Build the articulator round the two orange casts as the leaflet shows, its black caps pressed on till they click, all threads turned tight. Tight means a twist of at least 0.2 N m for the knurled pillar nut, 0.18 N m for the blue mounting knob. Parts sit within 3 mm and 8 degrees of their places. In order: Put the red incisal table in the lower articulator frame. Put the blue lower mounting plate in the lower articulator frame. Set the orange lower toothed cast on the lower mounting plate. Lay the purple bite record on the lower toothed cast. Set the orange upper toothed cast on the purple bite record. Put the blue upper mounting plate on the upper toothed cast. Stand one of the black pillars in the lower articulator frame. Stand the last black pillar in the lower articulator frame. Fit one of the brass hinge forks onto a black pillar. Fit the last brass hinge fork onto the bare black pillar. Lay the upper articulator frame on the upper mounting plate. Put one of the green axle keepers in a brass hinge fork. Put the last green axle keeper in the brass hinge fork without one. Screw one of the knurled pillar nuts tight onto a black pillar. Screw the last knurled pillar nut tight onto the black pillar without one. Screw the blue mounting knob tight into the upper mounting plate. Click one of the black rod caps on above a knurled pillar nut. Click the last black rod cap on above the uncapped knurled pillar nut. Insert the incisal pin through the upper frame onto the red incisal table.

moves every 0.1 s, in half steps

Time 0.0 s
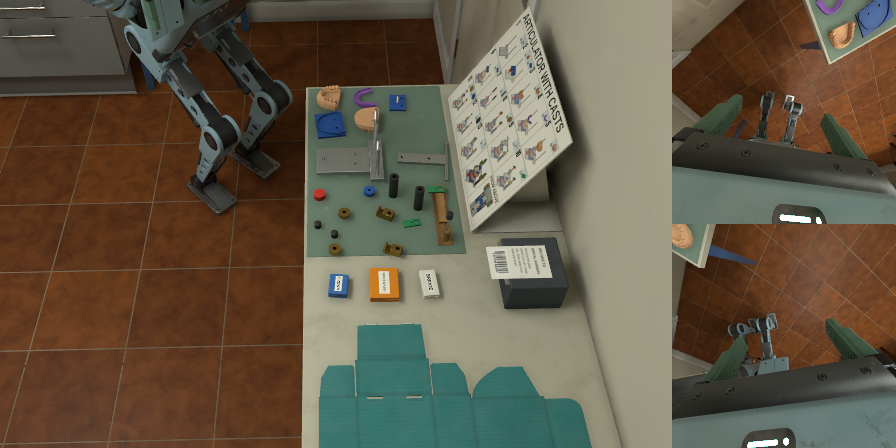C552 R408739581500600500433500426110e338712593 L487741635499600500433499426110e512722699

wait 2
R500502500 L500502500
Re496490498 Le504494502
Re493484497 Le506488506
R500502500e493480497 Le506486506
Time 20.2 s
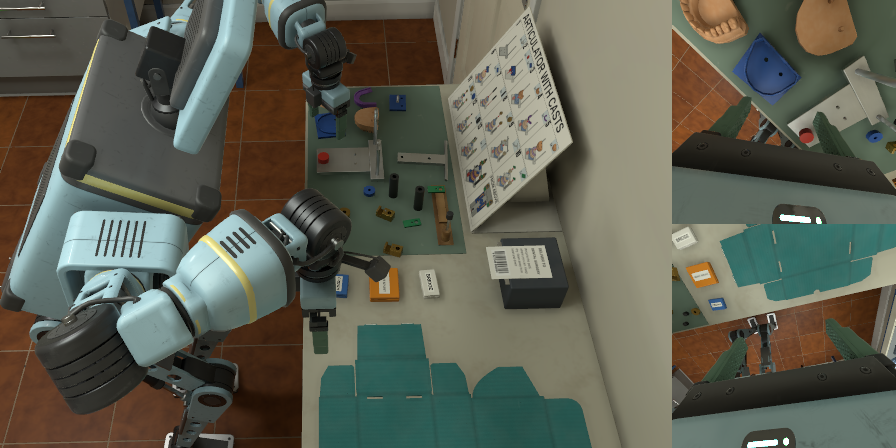C552 R491739391501600500504500400110e430686344 L489795552500600500564500423087e438730611

L504506552501570502500
L503508543500558500500
L503512531500542500500
L502514518500526500500
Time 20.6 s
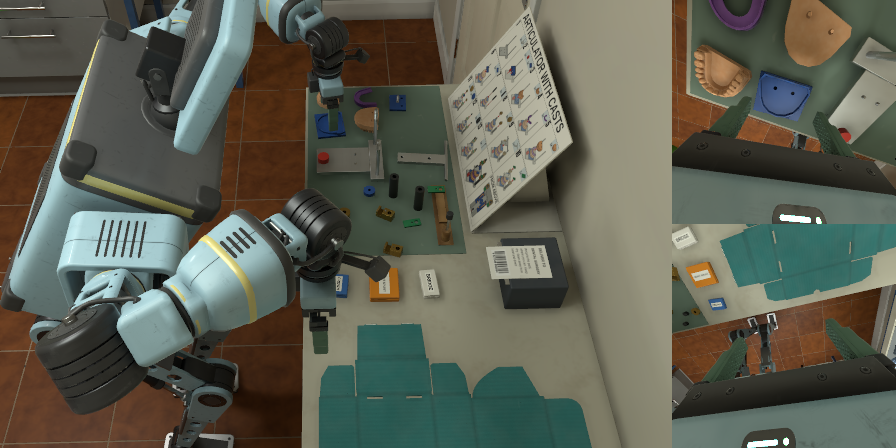C552 R491739391500600500504500400110e430686344 L490797563500600499519499402087e432733614

L502508506
hold
hold
L502508499
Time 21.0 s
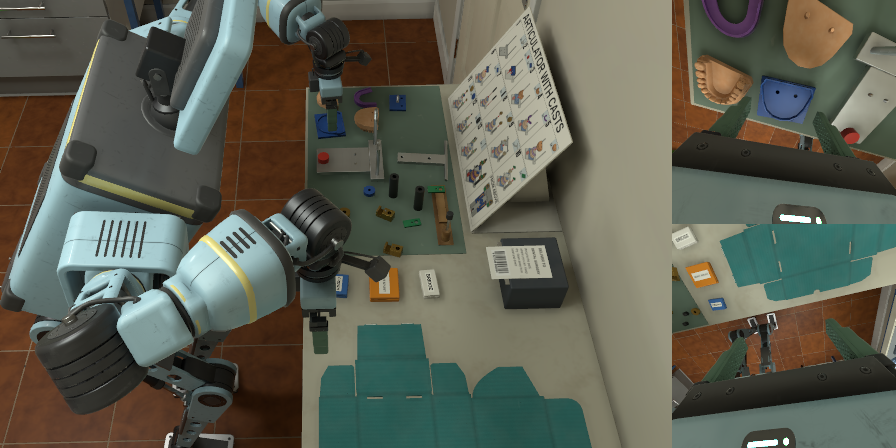C552 R491739391500600500504500400110e430686344 L490798564500600499514499401087e432734614

L502518499
L502528499
L502532499502498499500
L502526499
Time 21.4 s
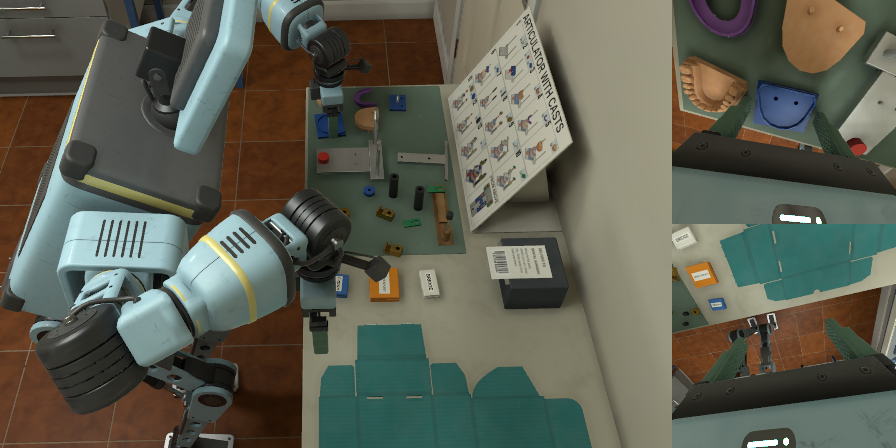C552 R491739391500600500504500400110e430686344 L491805564500600500515500401087e433735613

L502518499500500500487
L501510502
hold
hold
L500500500
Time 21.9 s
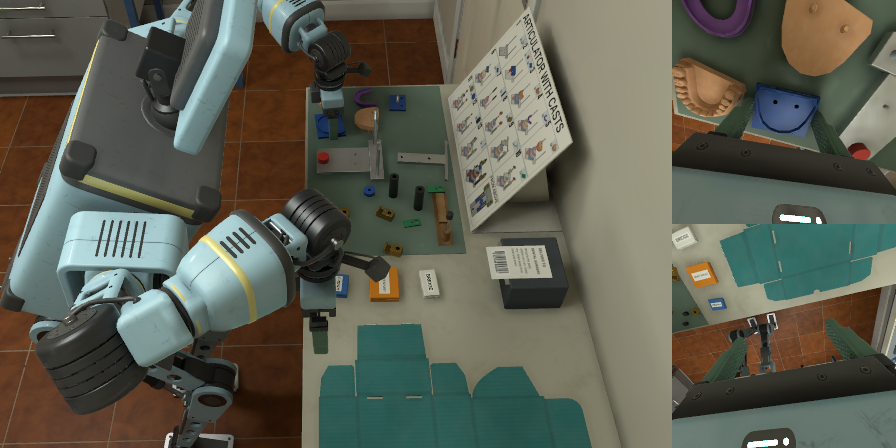C552 R491739391500600500504500400110e430686344 L491806564500600500515500401079e434735613

L500500500500500500492
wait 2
L500484500
L502468496e501488497
L505458482500502500500e511482495
L512460466500504500500e529476489
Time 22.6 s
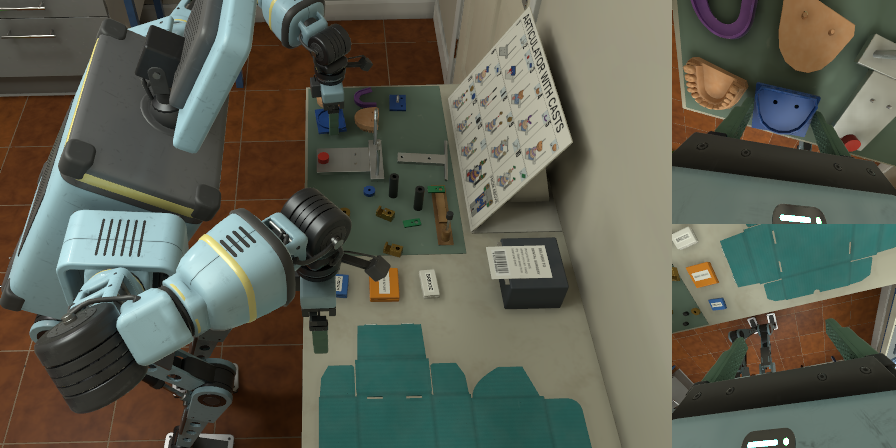C552 R491739391501600500504500400110e430686344 L491800563500600500515500401079e434733613

L518470446501506502500
L526480429500508500490
L532494413500510500500
L534504408500510500500
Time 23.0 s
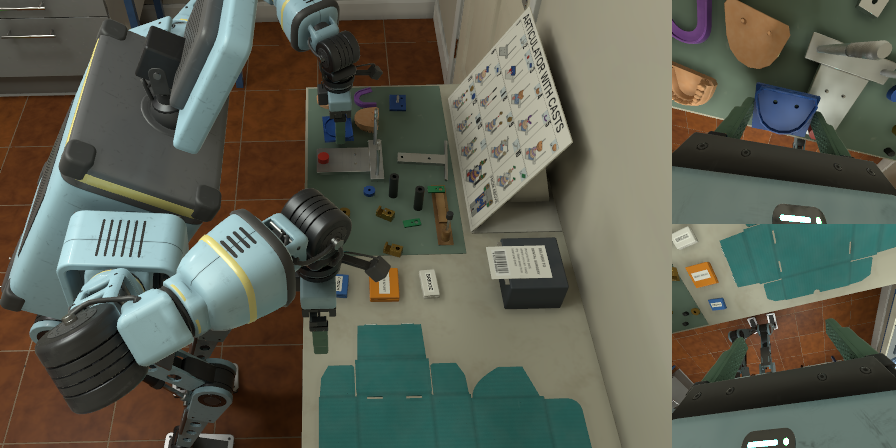C552 R491739391500600500504500400110e430686344 L496796550500600500510500400079e449728606

L528510421500508500500e578482448
L521512439499506498500
L512512464
L505512482
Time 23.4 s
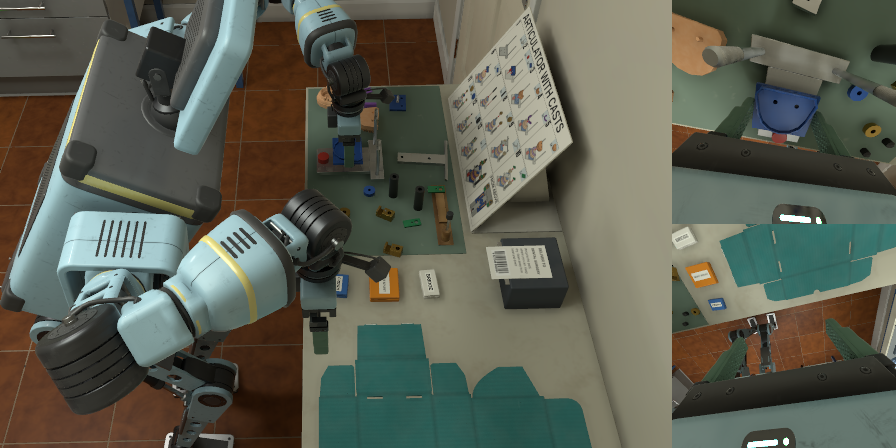C552 R491739391500600500504500400110e430686344 L501798534500600501504501400079e462725598

L504508495
L502504499
L500500500500502500500
hold
